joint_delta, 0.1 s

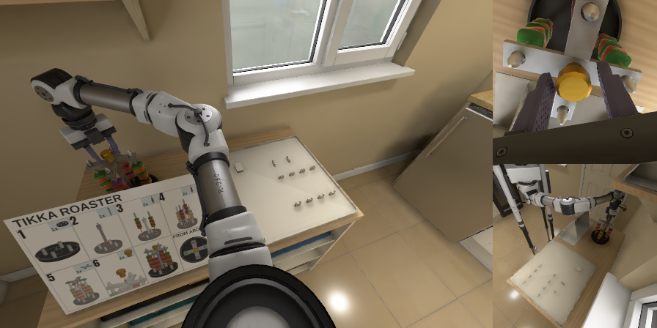R joints -20 99 -87 66 97 -96 -150, 618 510 228, 0 1 -100, 83 -55 0, 44. Torso joints 663. Base. Head 8 47. Camera 249 11 655, 67 10 -73, 14 -99 0

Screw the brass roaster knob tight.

R500500500500500500500461 B500500500
